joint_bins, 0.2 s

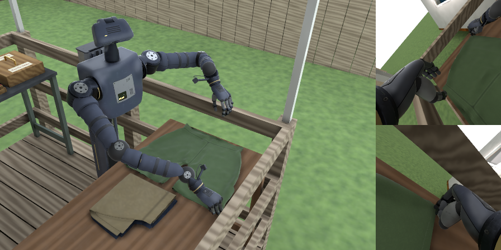R joints 64 11 -79 43 23 -31 57, 784 -94 13, 31 3 -95, 95 9 31, 0, tips 21 44 80, 17 48 125, 6 44 75, -10 40 66, -22 38 60. L joints 62 69 -50 122 65 -71 35, 515 272 246, 9 -3 -100, -97 25 -9, 50, tips 15 -14 124, 21 -79 125, 4 -80 126, -12 -80 122, -27 -81 109. Torso joints 673. Base. Camera 1307 -970 1224, -51 63 -59, 77 64 2

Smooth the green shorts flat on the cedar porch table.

129 128 128 124 131 131 125 0 128 128 128 128 128 128 128 128 128 128 128 128 128 128 128 128 128 128 128 128 128 128 133 128 128 128 128 128 128 128 128 128 128 128 128 128 128 128 128 128 128 128
